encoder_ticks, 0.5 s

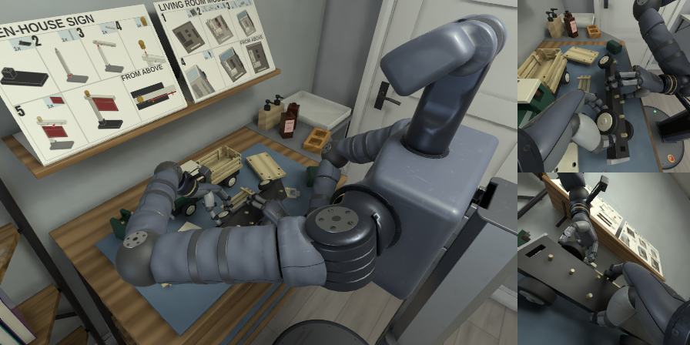R joints 52 11 -124 103 -46 -113 113, 434 6 79, 85 2 -53, 53 1 85, 65, tips 15 6 124, 23 87 125, 5 87 125, -10 43 55, -22 42 51. L joints 72 39 -88 83 117 -68 -24, 466 107 120, -56 -2 -83, -31 93 19, 47, tips 15 -16 124, 24 -78 125, 6 -78 125, -10 -43 56, -22 -42 51. Torso joints 798. Base. Camera -21 541 820, 49 -60 -63, -75 -66 5
2640,2177,636,3225,1527,758,3332,65,15,6,124,23,87,125,5,87,125,-10,43,55,-22,42,51,2868,2491,1046,2995,3375,1273,1777,47,15,-16,124,24,-78,125,6,-78,125,-10,-43,56,-22,-42,51,798,0,0,2048

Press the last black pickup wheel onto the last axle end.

2640,2178,637,3224,1527,758,3335,51,19,57,110,21,59,121,6,62,119,-10,42,56,-21,41,51,2854,2493,1041,3002,3367,1284,1776,32,21,-63,106,21,-53,119,6,-54,117,-10,-42,56,-21,-41,51,798,0,0,2048
